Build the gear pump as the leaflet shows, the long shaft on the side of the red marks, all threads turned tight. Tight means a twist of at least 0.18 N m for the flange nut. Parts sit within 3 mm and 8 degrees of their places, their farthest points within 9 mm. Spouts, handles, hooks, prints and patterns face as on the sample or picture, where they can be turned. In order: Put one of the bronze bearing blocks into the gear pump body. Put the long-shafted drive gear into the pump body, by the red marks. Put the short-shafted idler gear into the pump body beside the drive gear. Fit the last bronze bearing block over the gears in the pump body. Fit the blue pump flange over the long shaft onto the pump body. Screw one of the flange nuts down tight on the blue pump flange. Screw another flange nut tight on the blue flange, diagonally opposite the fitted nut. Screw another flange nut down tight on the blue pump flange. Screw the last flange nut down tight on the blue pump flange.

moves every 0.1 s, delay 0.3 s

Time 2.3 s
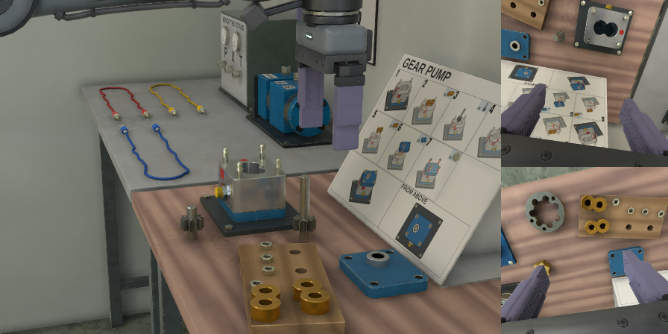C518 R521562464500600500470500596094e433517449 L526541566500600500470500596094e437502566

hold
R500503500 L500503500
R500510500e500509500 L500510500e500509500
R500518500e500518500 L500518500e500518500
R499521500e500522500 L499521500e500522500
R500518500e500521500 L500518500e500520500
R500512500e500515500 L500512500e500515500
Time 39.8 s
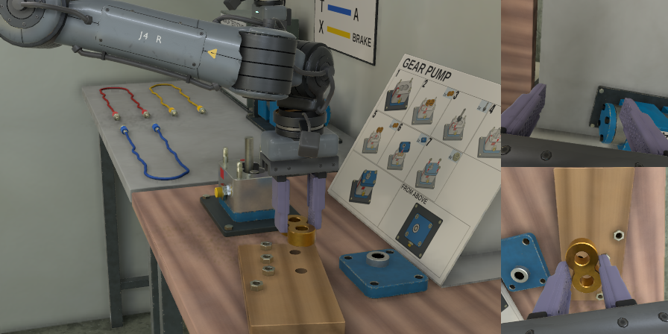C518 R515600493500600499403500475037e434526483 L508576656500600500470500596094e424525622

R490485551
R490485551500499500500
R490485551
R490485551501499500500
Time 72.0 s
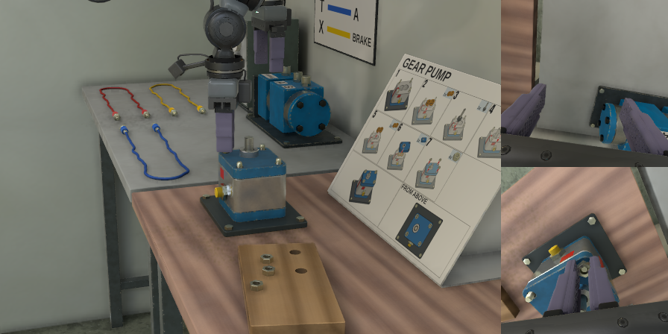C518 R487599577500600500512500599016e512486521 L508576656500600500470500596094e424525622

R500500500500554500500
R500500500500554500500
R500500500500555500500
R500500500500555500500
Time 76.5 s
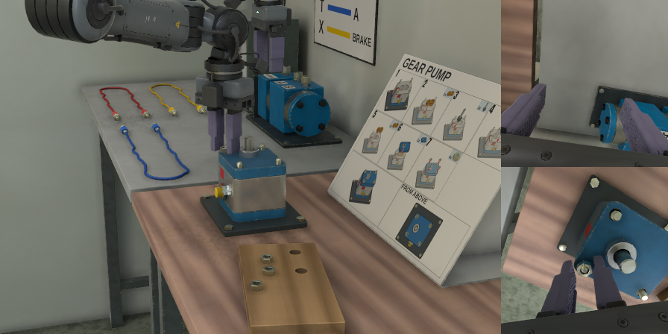C518 R487599577500600500583500444025e439527506 L508576656500600500470500596094e424525622

hold
R500500500500477500500
R500500500500453500500
R501500500500446500500
R501500500500446500500
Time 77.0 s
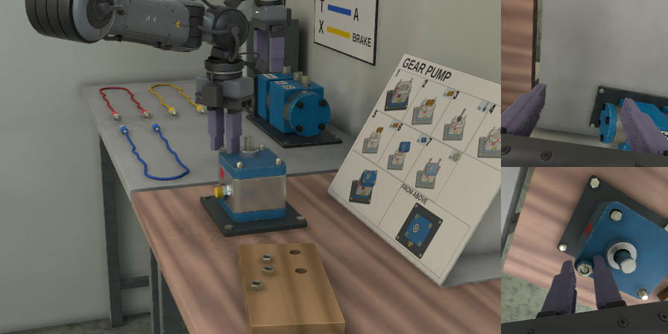C518 R487599577500600500585500448025e439527506 L508576656500600500470500596094e424525622

R500500500500446500500
R499500499500446500500
R500500500500446501500
R500500500500446501500
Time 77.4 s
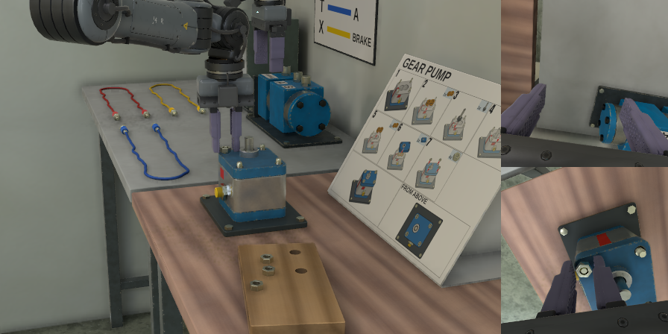C518 R488599577500600500596500528025e442527501 L508576656500600500470500596094e424525622

R500500500500446500500
R500500500500446500500
R500500500500447501500e513500501
R500500501500447501500
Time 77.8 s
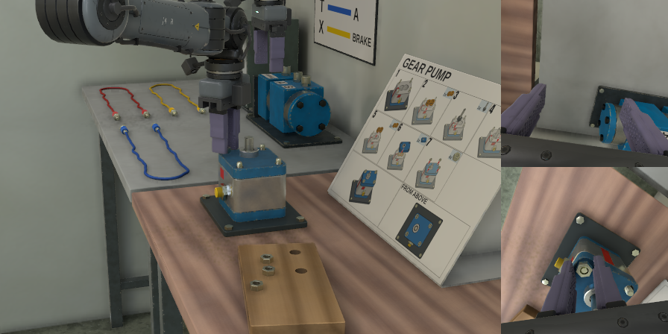C518 R487599577500600500543500590025e444527499 L508576656500600500470500596094e424525622

R501500500500446500500
R500500500500446500500
R499500500500446501500
R500500501500446501500
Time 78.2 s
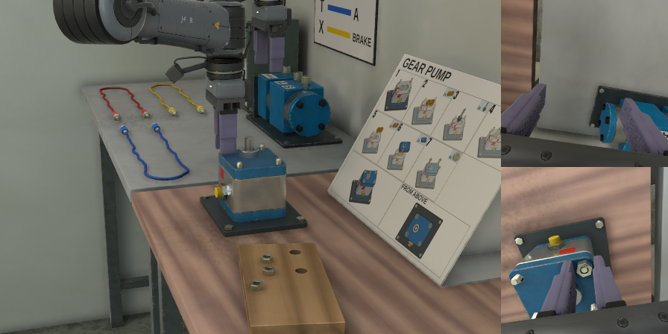C518 R487599577500600500463500593025e450527499 L508576656500600500470500596094e424525622

R500500501500446500500
R500500499500446500500e530493504
R500500500499447501500
R501500500499447500500
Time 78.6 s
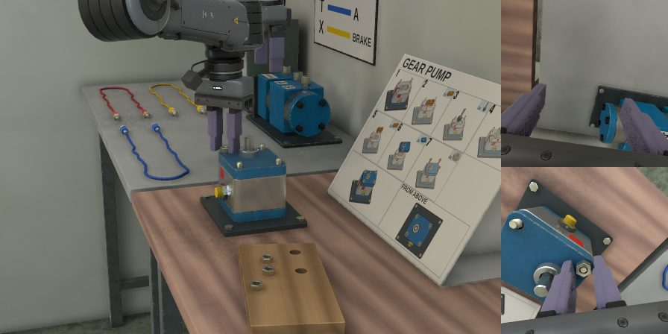C518 R487599577500600500406500534025e458526500 L508576656500600500470500596094e424525622

R500500500500446500500
R500500499500446501500
R500500500500447501500
R500500501500446500500
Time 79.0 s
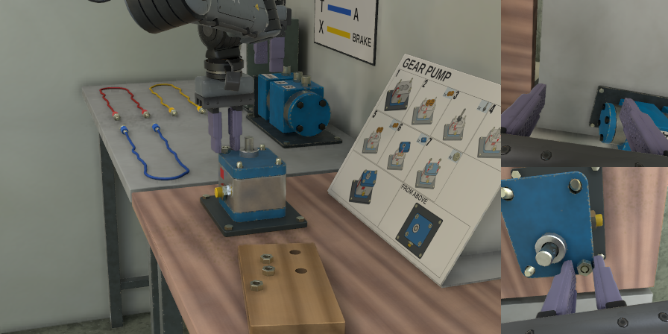C518 R487599577501600500412501453025e472522502 L508576656500600500470500596094e424525622

R500500500500446500500
R500500500500446501500
R500500500500446500500
R500499501500446500500
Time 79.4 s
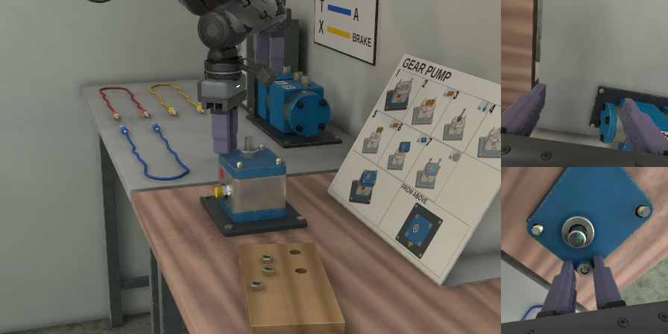C518 R487599577501600500476500403025e485516503 L508576656500600500470500596094e424525622

R500499500500446500500
R500500501500446500500
R499500500500446501500
R500499501500446501500
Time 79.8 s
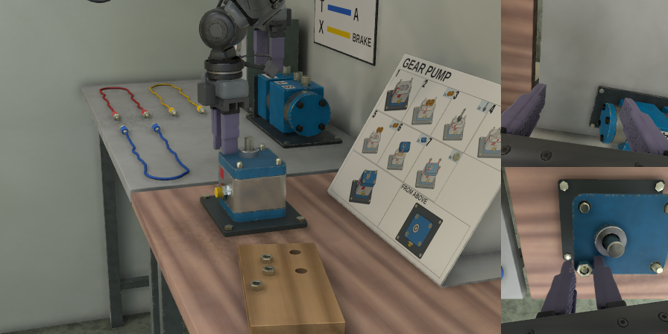C518 R487599577500600500556500417025e495509505 L508576656500600500470500596094e424525622

R500500500500446500500
R500500500500446500500
R500500500500446500500e511485510
R500500500500446500500
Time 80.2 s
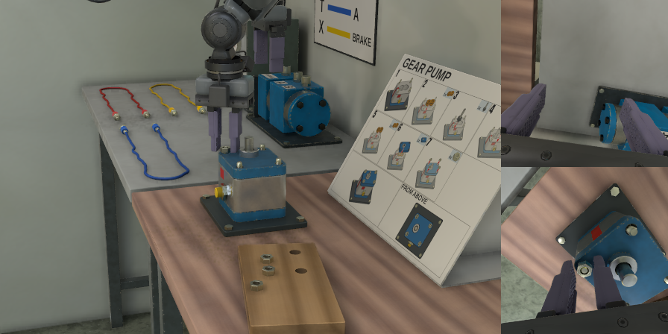C518 R488599577500600500599500486025e502502509 L508576656500600500470500596094e424525622

R499500500500445500500
R500499501500445500500
R500499500500446501500
R500500500500450501500
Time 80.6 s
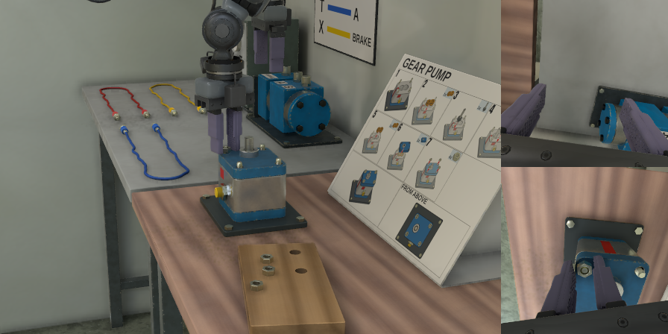C518 R487599577500600500577500564025e507495514 L508576656500600500470500596094e424525622

R501500500500469500500
R500500500
hold
R500500500500500500475
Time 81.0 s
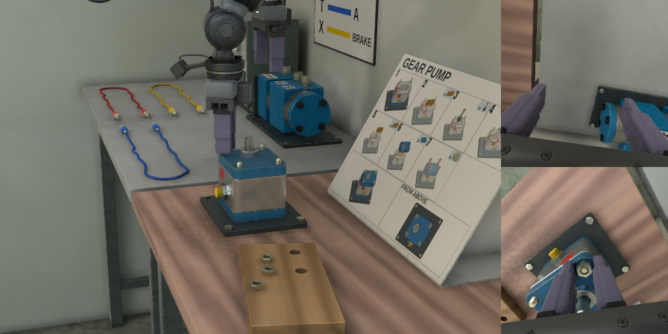C518 R487599577500600500511500599025e511486521 L508576656500600500470500596094e424525622

hold
hold
hold
hold
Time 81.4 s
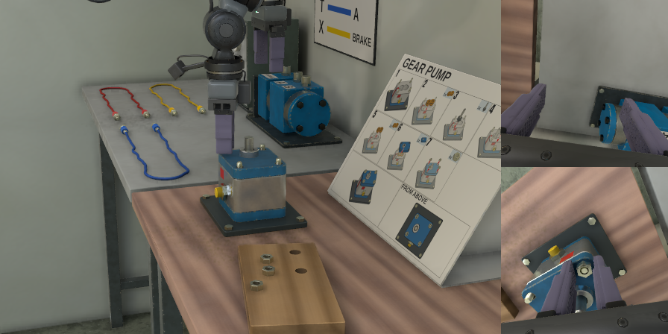C518 R487599577500600500507500600025e512485522 L508576656500600500470500596094e424525622

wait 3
R500500500500523500500
R500500500500546500500
R500500500500553500500e491521483
R500500500500553500500
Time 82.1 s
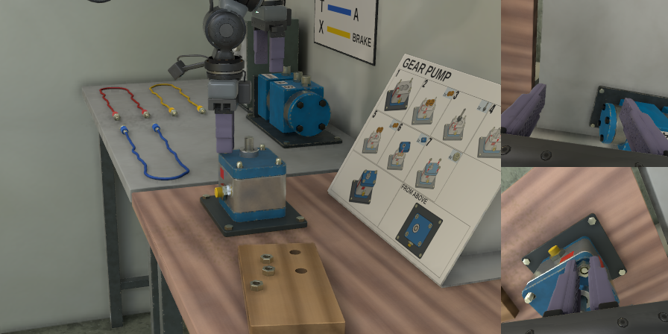C518 R487599577500600500507500600016e512485522 L508576656500600500470500596094e424525622

R500500500500553500500
R500500500500554500500
R500500500500554500500
R500500500500553500500
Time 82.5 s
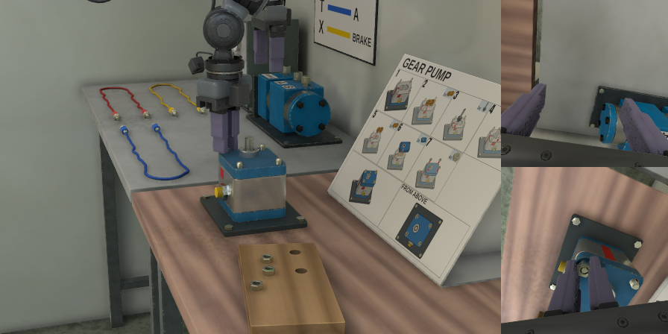C518 R487599577500600500573500568016e508493515 L508576656500600500470500596094e424525622

R500500500500553500500
R500500500500553500500
R500500500500553500500
R500500500500553500500e481517490
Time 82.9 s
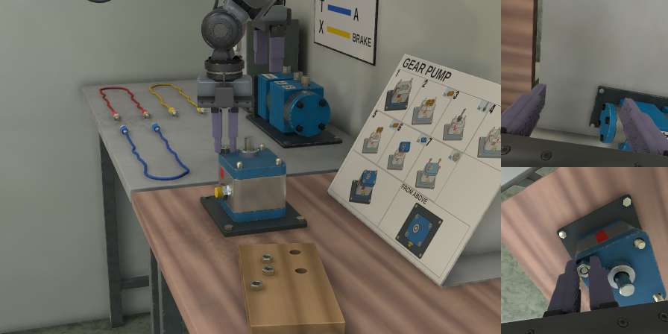C518 R487599577500600500600500492016e503501510 L508576656500600500470500596094e425525622

R500500500500553500500
R500500500500553500500
R500500500500553500500
R500500500500554500500
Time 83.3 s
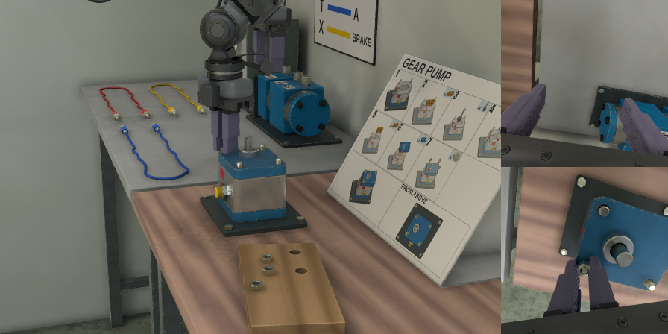C518 R487599577500600500562500422016e496508506 L508576656500600500470500596094e425525622

R500500501500554500500
R500500501500553500500
R500500501500553500500
R500500501500553500500e470514496
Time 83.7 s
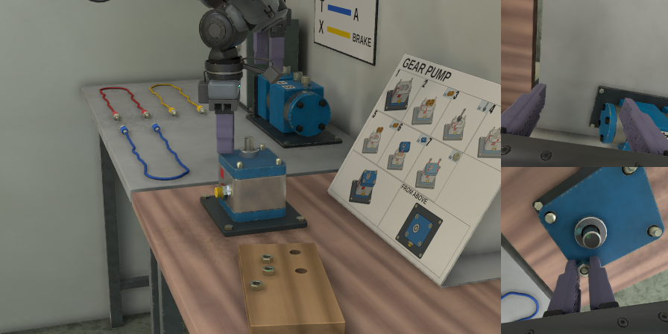C518 R487599577500600500485500401016e487514503 L508576656500600500470500596094e424525622

R500500501500553500500
R500500501500553500500
R500500501500553500500
R500500501500553500500
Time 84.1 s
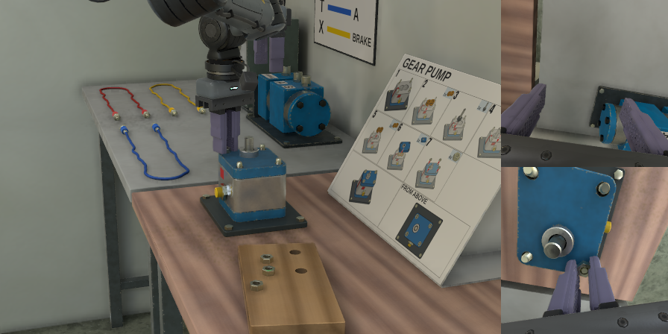C518 R487599577500600500417500444016e476520502 L508576656500600500470500596094e424525622

R500500501500553500500
R500500501500553500500
R500500501500553500500
R500500501500553500500
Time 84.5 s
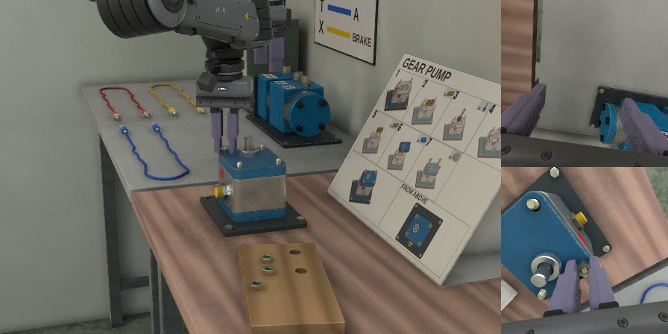C518 R487599577500600500403500523016e462525501 L508576656500600500470500596094e424525622

R500500501500553500500
R500500501500553500500
R500500501500553500500
R500500500500553500500
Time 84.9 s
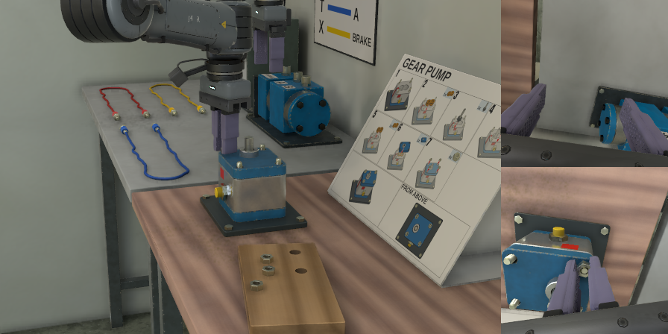C518 R487599577500600500450500587016e452527499 L508576656500600500470500596094e424525622

R500500500500553500500
R500500500500552500500
R500500500500552500500
R500500500500553500500
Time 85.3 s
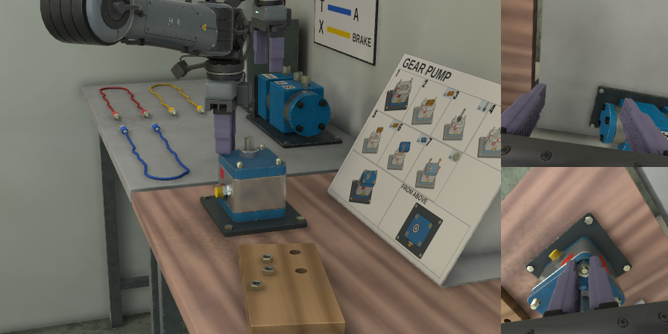C518 R487599577500600500530500595016e446527499 L508576656500600500470500596094e424525622

R500500500500553500500e496500504
R500500500500553500500
R500500500500553500500
R500500500500552500500
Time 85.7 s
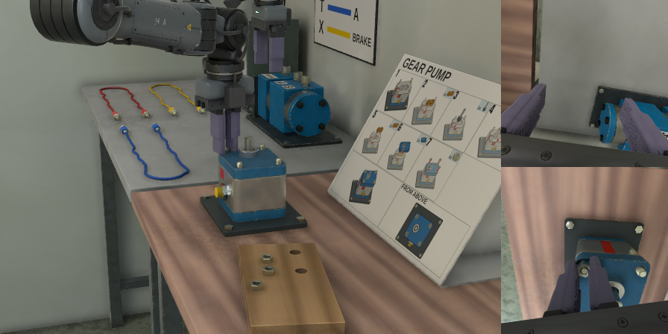C518 R487599577500600500590500543016e442527501 L508576656500600500470500596094e424525622

R500500500500545500500
R500500500500538500500
R500500500500530500500e493498517
R500500500500523500500
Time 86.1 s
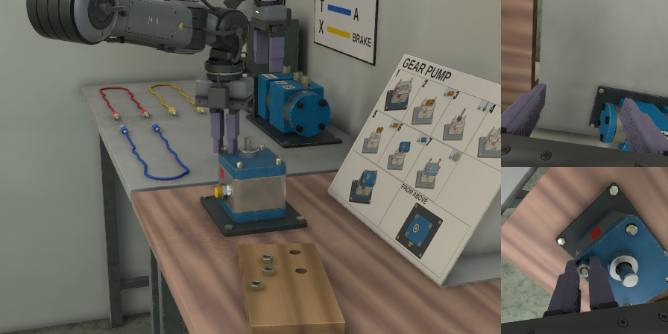C518 R487599577500600500593500464016e440527504 L508576656500600500470500596094e424525622

R500500500500517500500
R500500500500513500500
R500500500500509500500
hold
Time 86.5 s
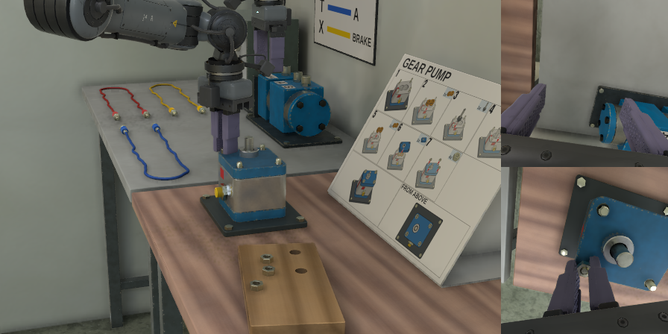C518 R487600577500600500567500426016e438526510 L508576656500600500470500596094e424525622

hold
R500500500500502500510
hold
hold
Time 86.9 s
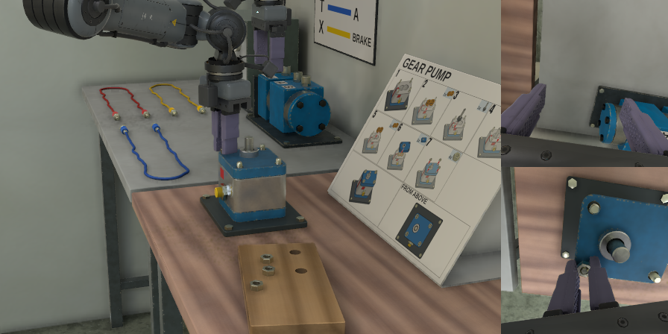C518 R487600577500600500559500419016e437526512 L508576656500600500470500596094e424525622

hold
hold
hold
hold
hold
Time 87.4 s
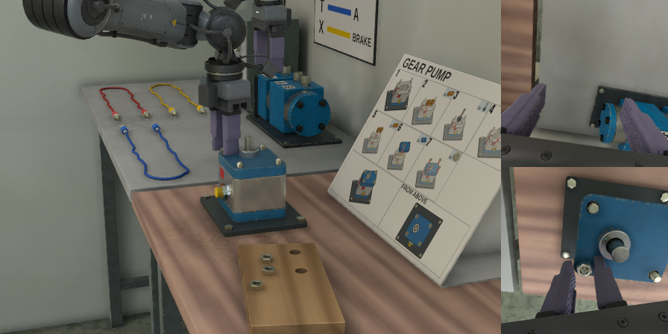C518 R487600577500600500558500418026e437526512 L508576656500600500470500596094e424525622

R500493500e502500502
R500485500e508501499
R501476499500496500500
R502471494500489500505
R504477484500475500500
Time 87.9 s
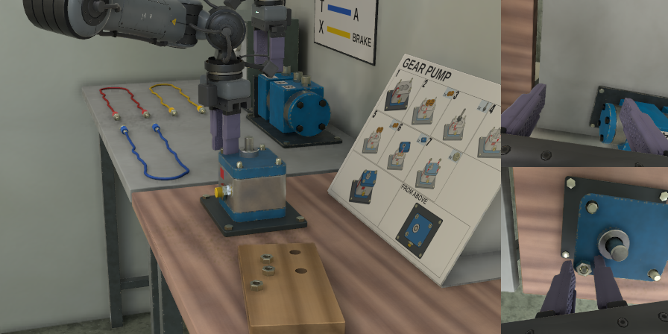C518 R487598577500600500557500418026e437526512 L508576656500600500470500596094e424525622

R505486477499461500500
R506495472499451501500
R507501470500447501500
R507505469500446500500
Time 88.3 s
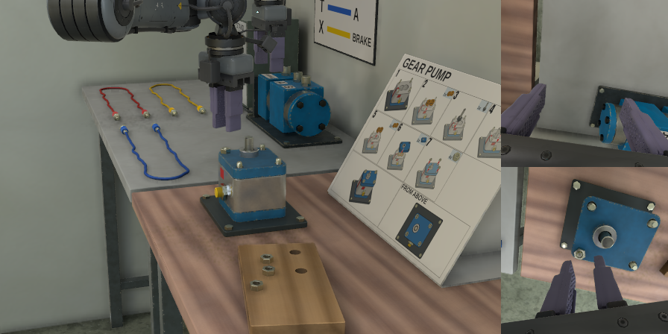C518 R488588574501600501572500431026e447527503 L508576656500600500470500596094e424525622

R507506469500445500500
R508508470500446500500
R507509470500446500500
R507510471500445500500
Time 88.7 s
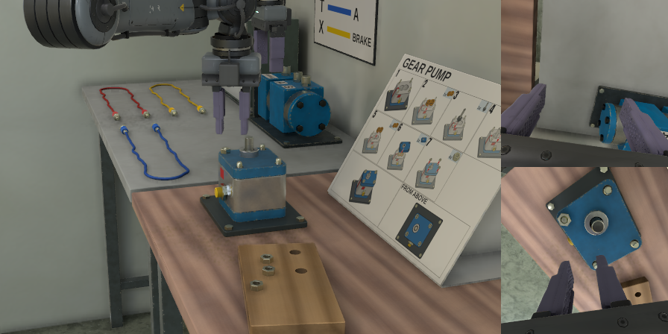C518 R491587561500600500600500503031e442527490 L508576656500600500470500596094e425525622

R507511471500445500500
R507511471500445500500
R507511471500446500500
R508511472500446500500
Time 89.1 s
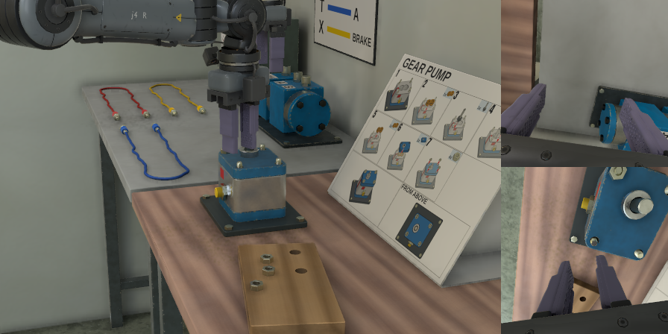C518 R495591547500600500565500576031e431526485 L508576656500600500470500596094e425525622

R507512472500445500500
R507512471500445500500
R507512471500446500500e507500491
R507512471500445500500e514500485
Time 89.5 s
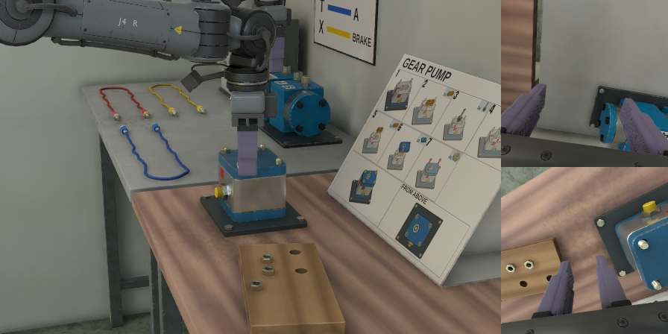C518 R498596534500600500486500599031e424524484 L508576656500600500470500596094e424525622

R507511471500445500500
R507511472500446500500
R507512472500447500500
R506516474500452500500
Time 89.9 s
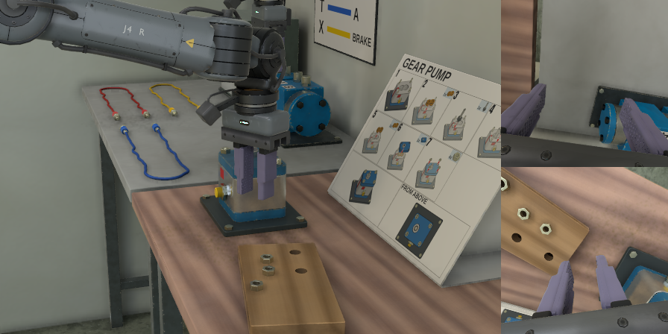C518 R501601521500600500417500555031e427524480 L508576656500600500470500596094e424525622

R505520478500460500500
R503519487500475501500
R501515495500490500500
R500509500500497500500
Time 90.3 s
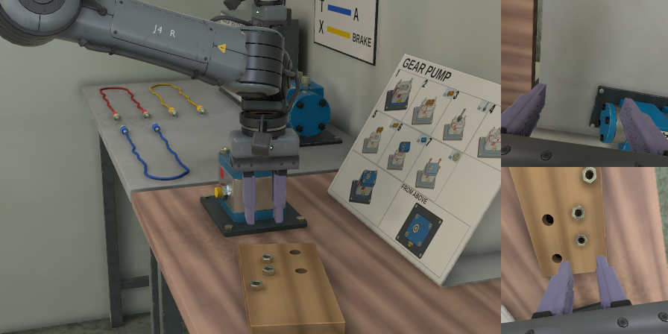C518 R504607509501600500402501478031e439521465 L508576656500600500470500596094e424525622

hold
hold
hold
R499503500500501500496
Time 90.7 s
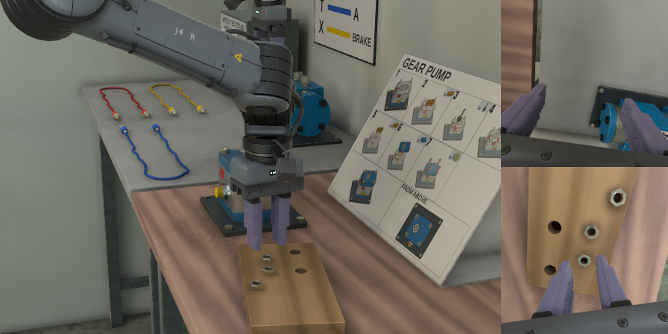C518 R505614505500600500410500456031e446518459 L508576656500600500470500596094e424525622

R500507500
R500510500
R500511500
R500510500
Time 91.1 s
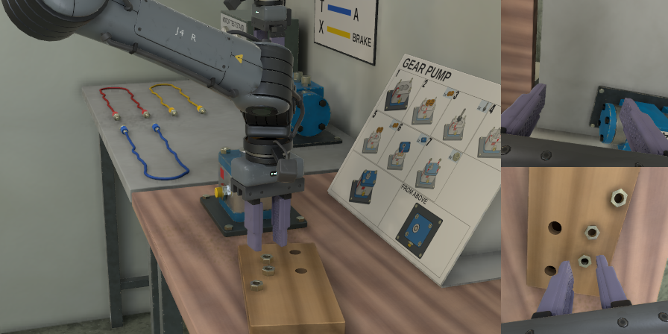C518 R505615505500600500410500456031e446518459 L508576656500600500470500596094e424525622

R500507500
hold
R500501500
hold
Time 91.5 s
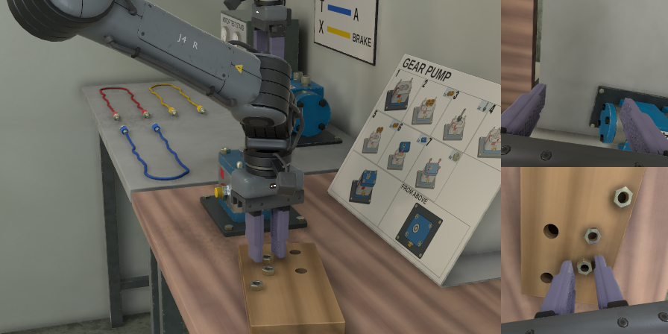C518 R505619506500600500410500456027e448518460 L508576656500600500470500596094e424525622

R500500500500500500473
hold
hold
hold
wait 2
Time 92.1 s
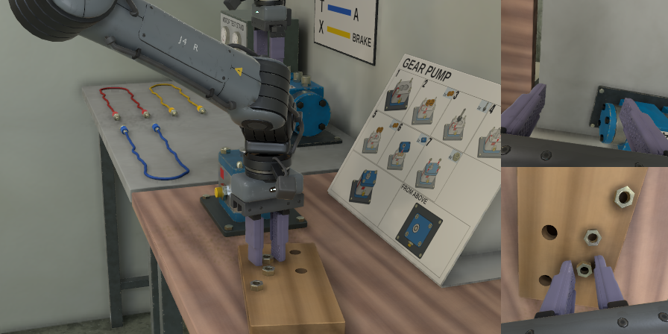C518 R505620505500600500410500456027e448518460 L508576656500600500470500596094e424525622

hold
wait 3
R500493500500499500500
R501485502500496500500
R501476507500485500500
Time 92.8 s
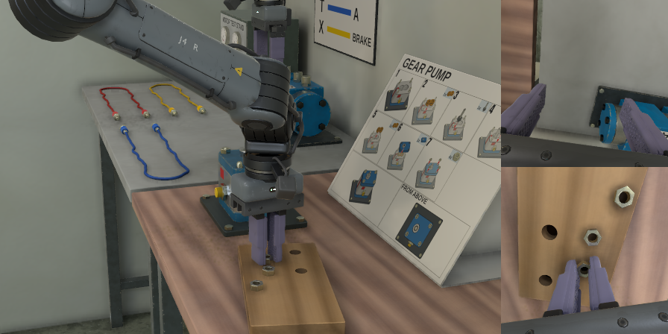C518 R505620506500600500410500456016e448518460 L508576656500600500470500596094e424525622

R501470514500472500500e508498497
R502474520500459500500e518497500
R503481525500449500500e529496502
R504486527500446500500e534496504
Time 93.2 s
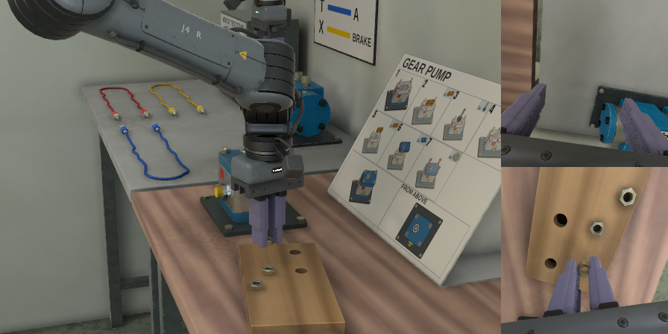C518 R505612508500600500419500442016e448518458 L508576656500600500470500596094e424525622

R503489527500445501500e534496507
R502491526500446501500e532496510
R503491526500446500500e531496512
R503490527500445500500e530495514
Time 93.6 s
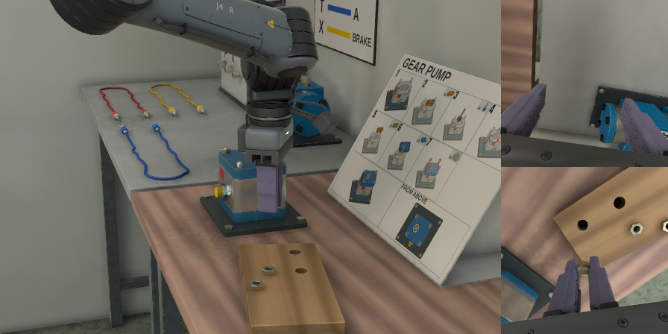C518 R506604519501600500483500402016e459516459 L508576656500600500470500596094e424525622

R503490527500445501500e529495516
R503490527500446501500e528494518
R502490527500445500500e527494519
R503490527500445500500e526493520
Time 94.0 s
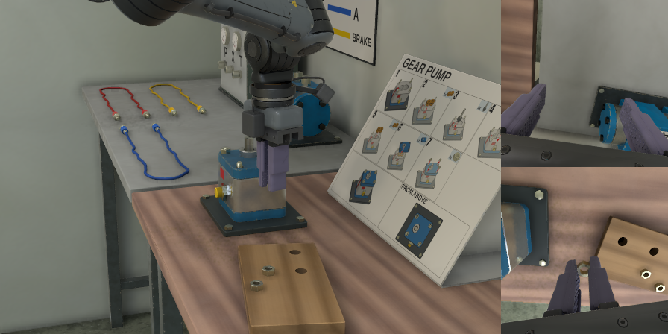C518 R508599531500600500563500422016e473514464 L508576656500600500470500596094e424525622

R503490527500445501500e525493521
R503490528500445501500e531486522
R503490528500445500500e545472523
R503490528501445500500e552460528
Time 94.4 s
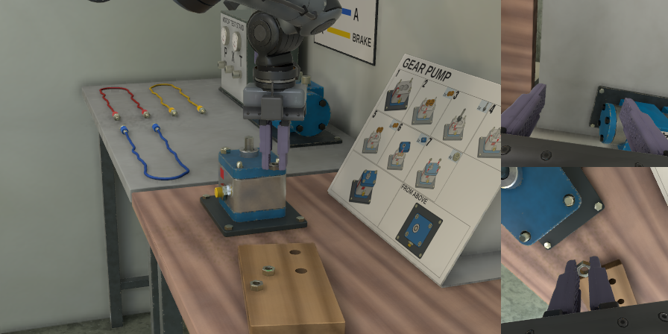C518 R509595543500600500600500495016e485511472 L508576656500600500470500596094e424525622

R503493525500447501500e547457532
R502501520500456501500e533466533
R501509515500467500500e523472531
R500514508500481500500e515480525
